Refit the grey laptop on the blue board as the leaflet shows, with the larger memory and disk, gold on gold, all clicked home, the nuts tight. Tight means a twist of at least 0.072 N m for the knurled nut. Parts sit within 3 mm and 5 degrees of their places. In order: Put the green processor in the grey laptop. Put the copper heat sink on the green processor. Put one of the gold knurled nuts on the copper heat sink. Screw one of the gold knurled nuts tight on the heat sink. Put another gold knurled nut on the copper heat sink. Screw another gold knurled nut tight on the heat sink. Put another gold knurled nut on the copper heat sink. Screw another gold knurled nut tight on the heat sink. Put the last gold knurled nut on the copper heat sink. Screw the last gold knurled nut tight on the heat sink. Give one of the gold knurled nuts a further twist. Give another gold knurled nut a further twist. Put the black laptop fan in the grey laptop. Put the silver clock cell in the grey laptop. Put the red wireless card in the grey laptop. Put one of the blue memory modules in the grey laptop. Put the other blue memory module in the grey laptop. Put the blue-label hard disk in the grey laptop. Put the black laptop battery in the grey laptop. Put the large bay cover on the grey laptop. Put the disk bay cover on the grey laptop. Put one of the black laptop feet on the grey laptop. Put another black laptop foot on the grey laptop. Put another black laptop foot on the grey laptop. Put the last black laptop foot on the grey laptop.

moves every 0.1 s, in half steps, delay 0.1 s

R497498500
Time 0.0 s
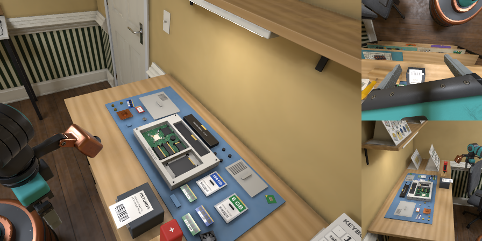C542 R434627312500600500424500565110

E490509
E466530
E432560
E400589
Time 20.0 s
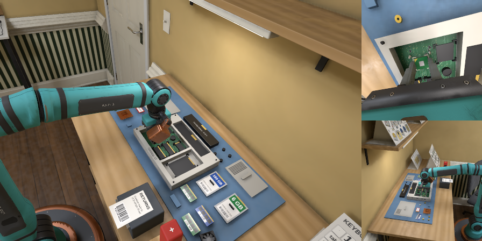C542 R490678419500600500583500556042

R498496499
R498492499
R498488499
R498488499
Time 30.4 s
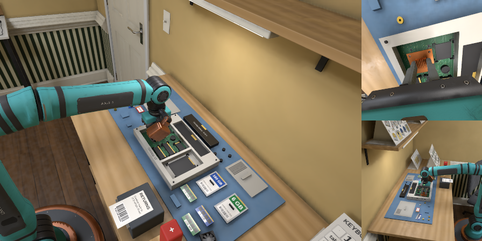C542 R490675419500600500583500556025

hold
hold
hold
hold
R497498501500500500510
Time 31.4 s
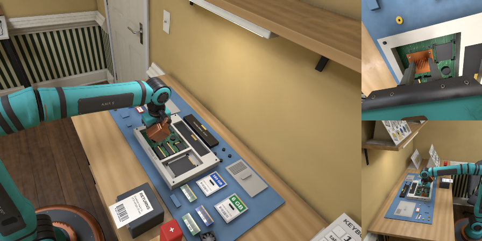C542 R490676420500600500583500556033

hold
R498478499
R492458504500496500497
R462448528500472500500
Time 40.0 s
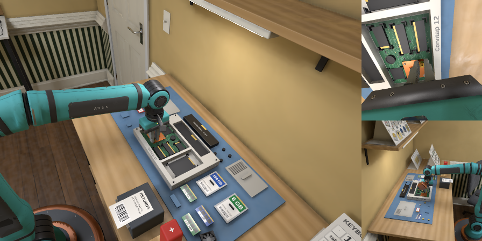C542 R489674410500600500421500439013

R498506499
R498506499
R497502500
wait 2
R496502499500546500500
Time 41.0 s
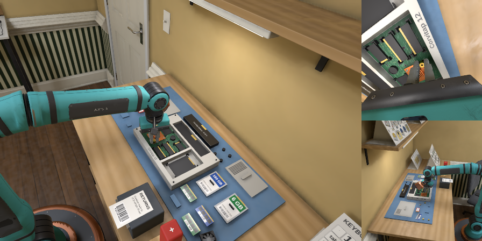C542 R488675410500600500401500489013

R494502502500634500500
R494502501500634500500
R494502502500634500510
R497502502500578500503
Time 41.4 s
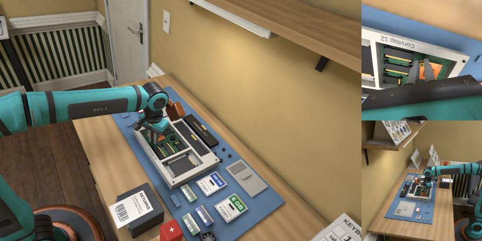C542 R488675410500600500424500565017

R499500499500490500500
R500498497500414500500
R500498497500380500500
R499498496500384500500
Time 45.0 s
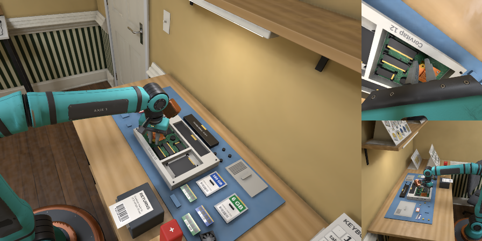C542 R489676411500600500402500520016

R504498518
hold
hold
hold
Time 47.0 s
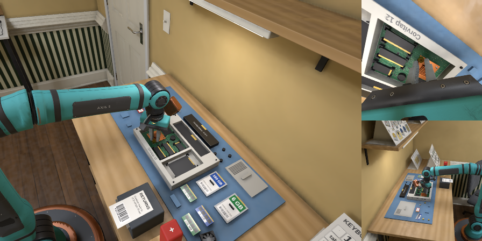C542 R489676414500600500402500520016

R490496471
R492498469
R496498478
R501498487
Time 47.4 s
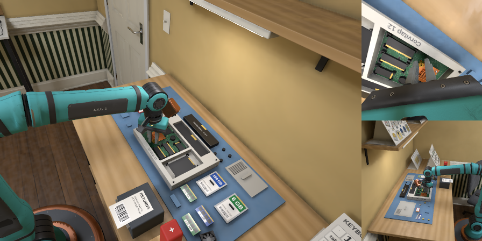C542 R488676409500600500402500520016

R505498505
R508498519
R506498527
R504498528
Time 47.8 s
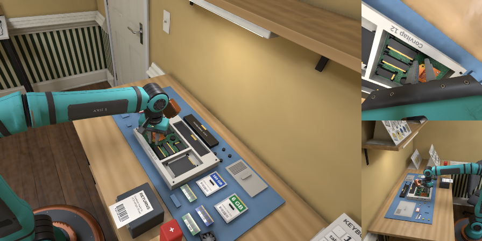C542 R489676410500600500402500520016

R500498520
R494498509
R490496492
R490496480
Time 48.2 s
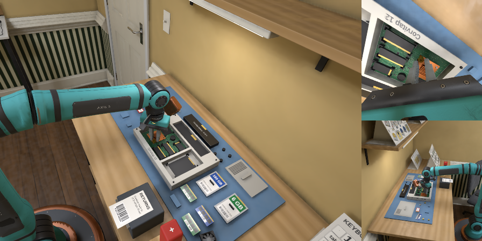C542 R489676414500600500402500520016

R490498471
R490498471
R497498478
R501496487
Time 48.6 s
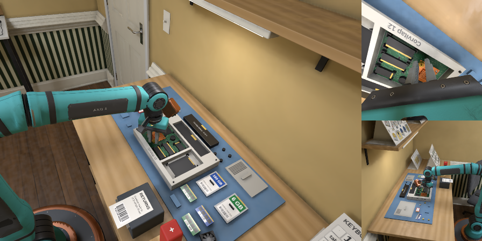C542 R488676409500600500402500520016

R507498505
R506498519
R506498527
R506498527
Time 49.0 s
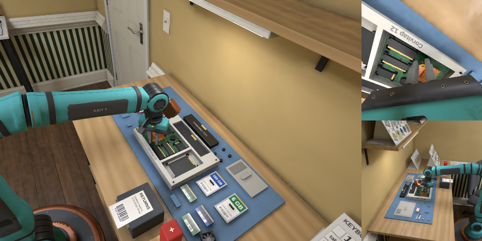C542 R489676410500600500402500520016

R504498520
R502498510
hold
hold
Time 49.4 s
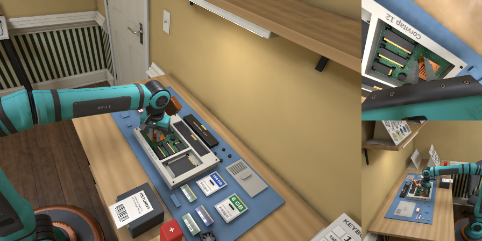C542 R489676414500600500402500520016

R494498499
R489498498
R488498490
R490498480
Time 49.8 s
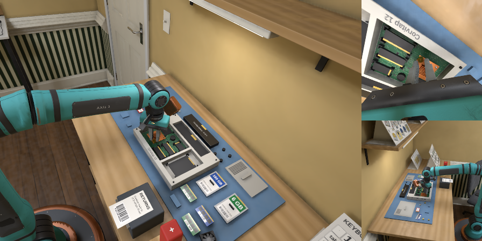C542 R488676413500600500402500520016

R490498471
R492496471
R497496478
R502496489
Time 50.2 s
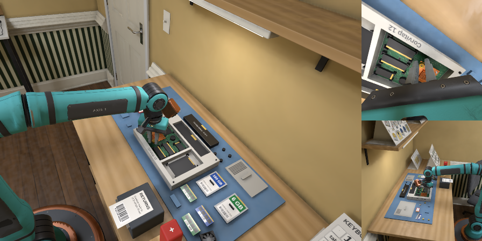C542 R488676409500600500402500520016

R507498505
R506500519
R505498525
R505498525500500500503
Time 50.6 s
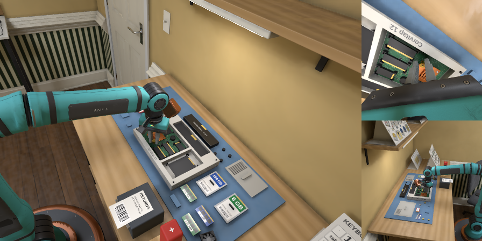C542 R489676411500600500402500520016

R500498510
R492500491
hold
R494498489
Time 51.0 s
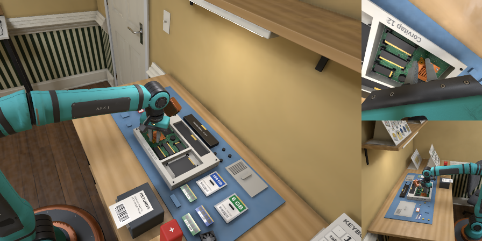C542 R488676411500600500402500520019

hold
hold
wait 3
R498476498
R493458506
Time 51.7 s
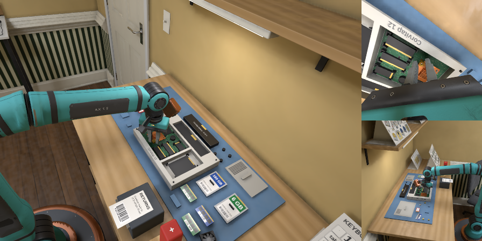C542 R488676411500600500402500520019

R468448533
R436456566500502500500
R408472597500504500500
R393486612500506500500
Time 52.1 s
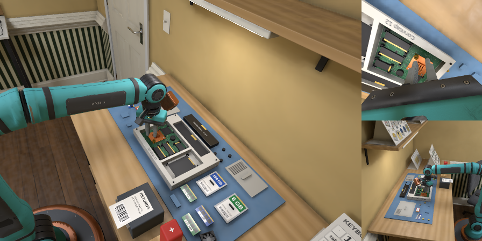C542 R482668418500600500402500521019

R386496618
R385498620502506500503
R386498620
R384498620502506501500
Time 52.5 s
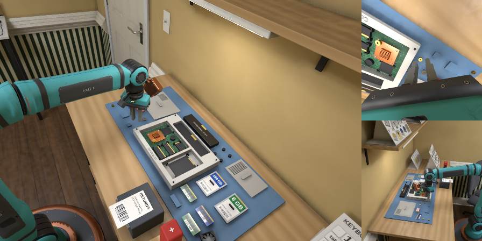C542 R462667439501600499403501524022

R384498620
R386500618500506502500
R391504614
R402510603502506501500
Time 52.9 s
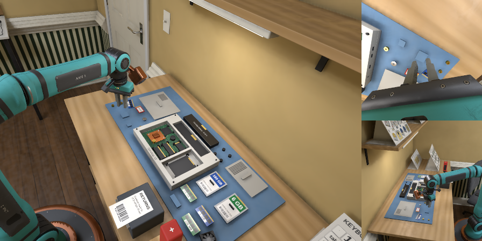C542 R442667460501600499404501527022

R427522574
R456530544
R480526518
hold
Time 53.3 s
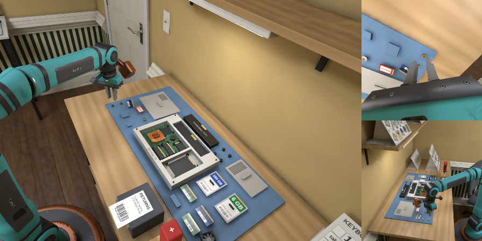C542 R431671473500600500404500529022

hold
R499498498500500500500
hold
hold
hold
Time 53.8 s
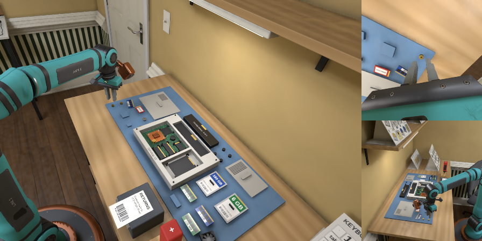C542 R430673474500600500404500529022

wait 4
R501498496
hold
hold
hold
R502512499
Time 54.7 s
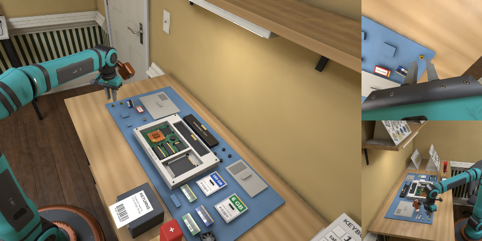C542 R430673473500600500404500529022

R502526499
R502538499
R501540498
R499532498
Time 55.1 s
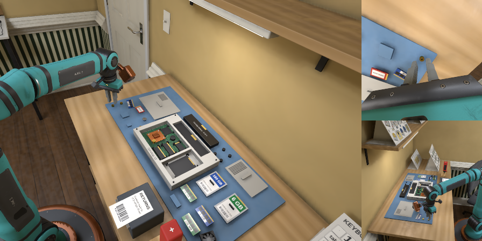C542 R431679474500600500404500529022

R499522498
R499512498
R499506498
hold
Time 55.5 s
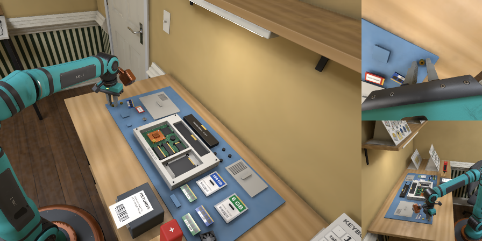C542 R431682474500600500404500529022

hold
hold
R499498498500500500487
hold
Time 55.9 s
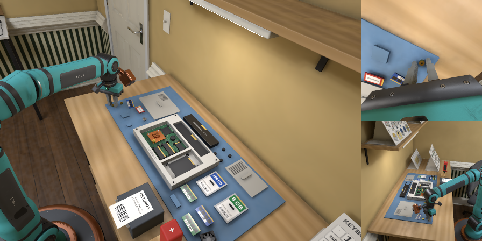C542 R431682474500600500404500529013

hold
hold
R501498498500500500496
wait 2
R499496498
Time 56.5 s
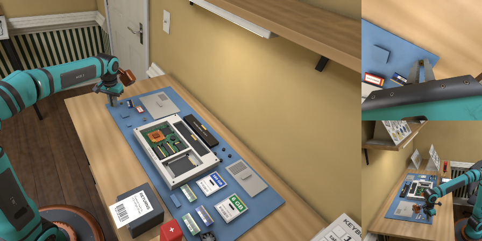C542 R431682474500600500404500529013

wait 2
R499472498
R503444495
R521420481502490499500
R547418461500478500500
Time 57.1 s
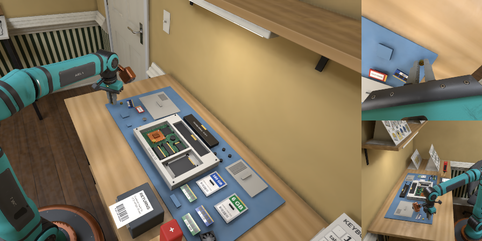C542 R432675473500600500404500528013

R580440437500462500500
R604468421500452500500
R620490409500446500500
R623496405500444500500
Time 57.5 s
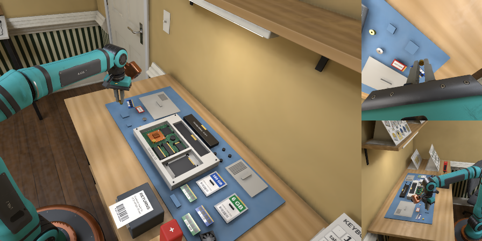C542 R448667461499600501400499501013

R624498404498444498500
R623498404498444498500
R624500404498442498500
R623500405499444498500
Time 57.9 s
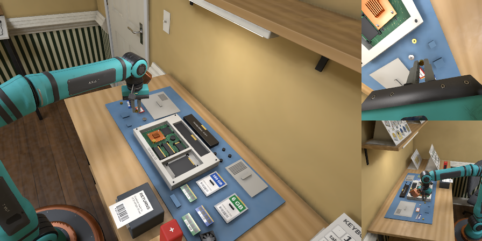C542 R470667444499600501406500467013

R617502411499446497500
R604506419498452499500
R576518441498464499500
R545526465498480499500
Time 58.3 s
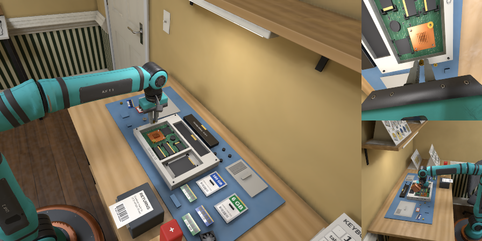C542 R489669430499600501420500440013

R519522484498490499500
hold
hold
hold
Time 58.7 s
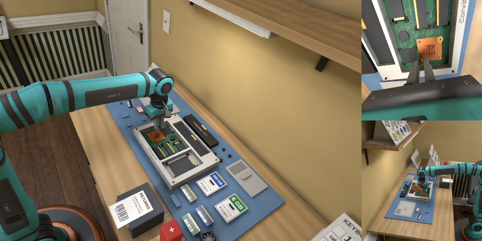C542 R492672428500600500423500437013

hold
hold
R497498500
R494498501
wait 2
R498498499
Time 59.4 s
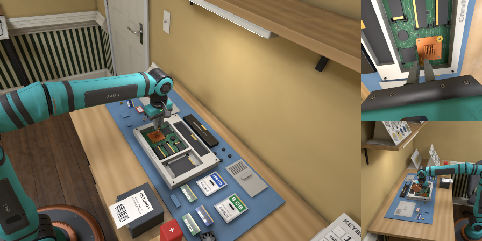C542 R491672428500600500423500437013

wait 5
R498506499500506500500
R498514499500512500500
R498516499
R498512499501506498500
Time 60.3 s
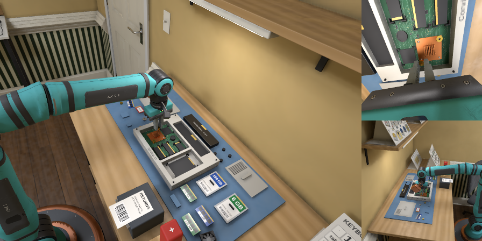C542 R491674428500600500420499440013

R497508500
R497508500
hold
hold
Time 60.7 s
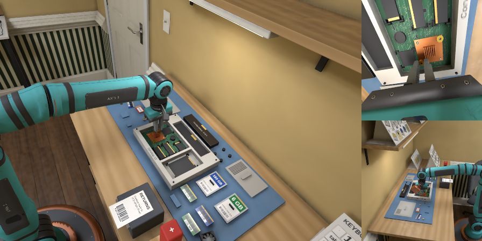C542 R491675428500600500419500441013

R498502499500544500500
R500502500500590500500
R500504500502622501500
R500502500500630500500
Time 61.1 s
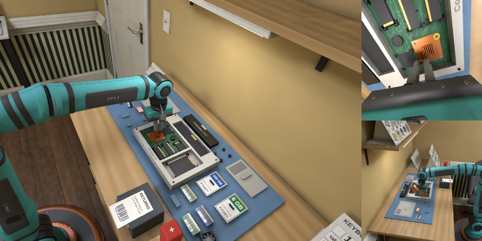C542 R492675428500600500404500471013

R500502500500632500500
R500502500500632500500
R500502498500630500500
R501502497500630500510
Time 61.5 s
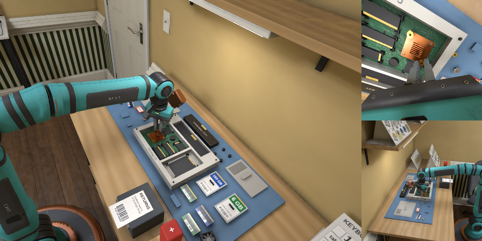C542 R492675428500600500413500549013

R499502498500574500503
R499502501499486499500
R496498502498410499500
R496498502500376500500
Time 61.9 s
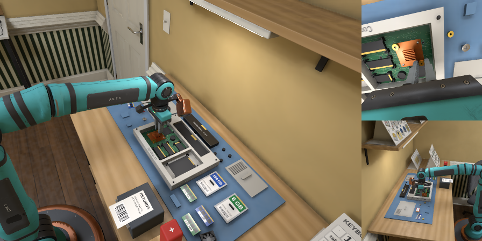C542 R492676428500600500431500572016

R497496503500388500500
R502496508502430499500
R502494512
R498496509
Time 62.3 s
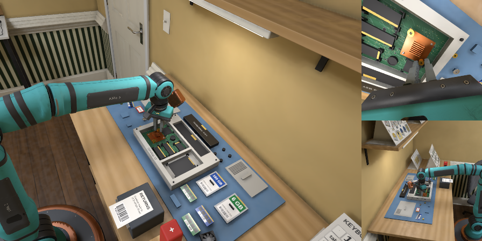C542 R492676429500600500402500521016

R492496500
R489498486
R491498475500500500500
R490498470
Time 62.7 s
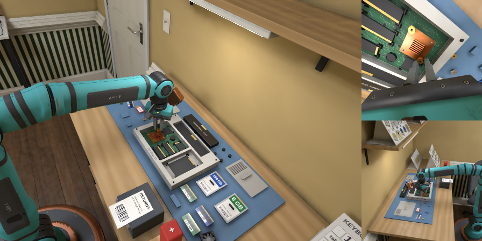C542 R492676429500600500402500520016

R492498473
R498498482
R505498497
R507498513
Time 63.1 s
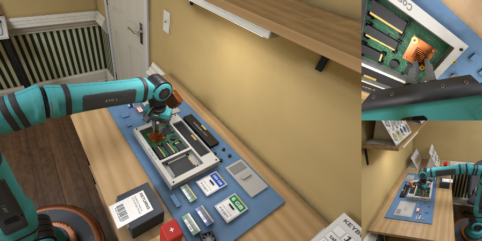C542 R491676425500600500402500520016

R507498523
R506498529
R503498526
R497498515
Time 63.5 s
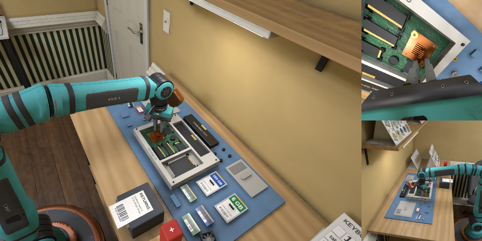C542 R492676429500600500402500520016

R492498502
R489496486
R489496476
R490496469
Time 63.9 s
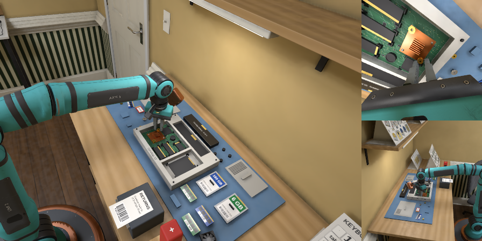C542 R492676429500600500402500520016

R492496473
R498496482
R505498495
R506498511
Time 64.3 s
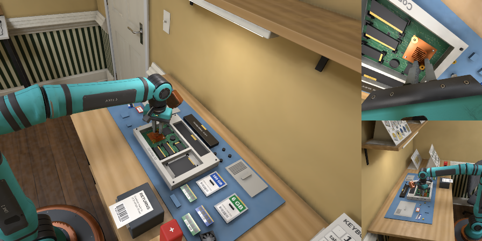C542 R491675425500600500402500520016

R507498523
R506498529
R503498526
R497498517
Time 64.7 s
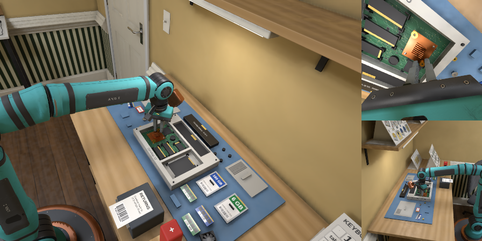C542 R492676429500600500402500520016

R492498502
R489498486
R489498476
R490498469
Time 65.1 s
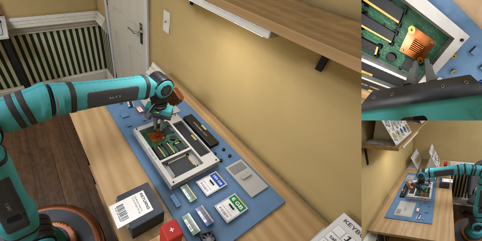C542 R492676429500600500402500520016

R490496473
R494496483
hold
hold
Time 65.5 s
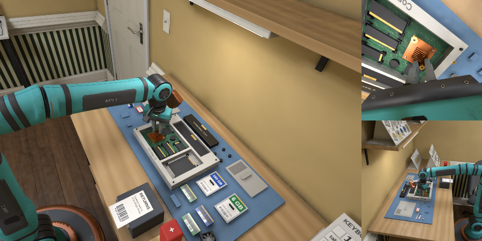C542 R491676425500600500402500520016

R502498498
R506498499
R508498509
R506498519
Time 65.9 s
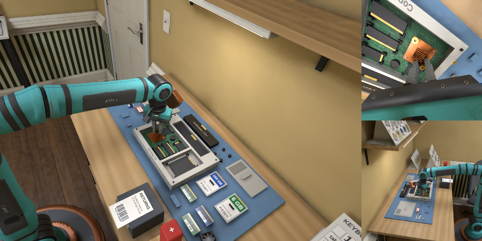C542 R491676425500600500402500520016

R506498527
R506498527
R500498520
R494498509
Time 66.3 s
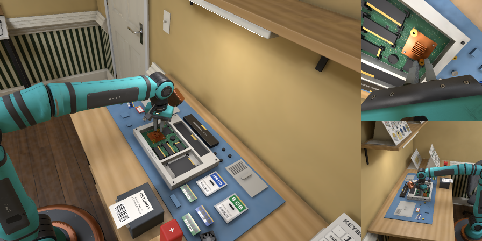C542 R492676429500600500402500520016

R490498492
R489496478
R490496471
R492496469
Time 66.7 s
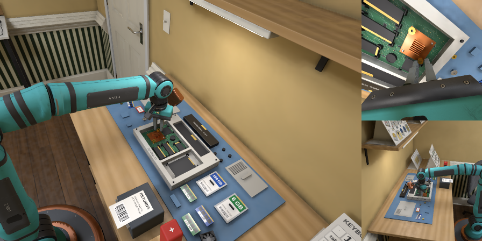C542 R492676428500600500402500520016

R497498478
R504498489
R506498507
R506498519
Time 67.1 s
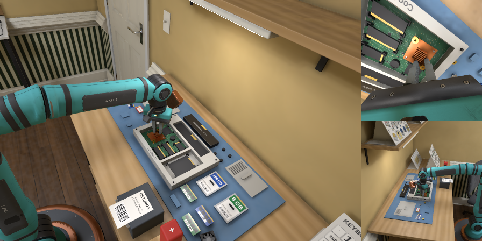C542 R491676425500600500402500520016

R506498527
R506498529
R500498520
R494498509
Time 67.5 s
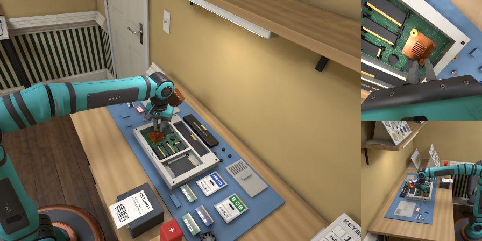C542 R492676429500600500402500520016

R490498492
R490496480
R492498471
R492498469
